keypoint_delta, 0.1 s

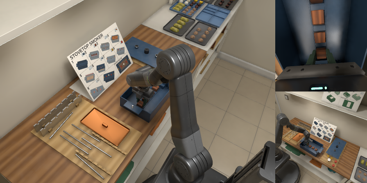R 91 997 795, 0 100 0, 83 0 -56, 33. Base. Camera 1036, 5 75 66, 100 -7 0

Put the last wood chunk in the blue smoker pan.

R501508500490500507509500494 B500500500
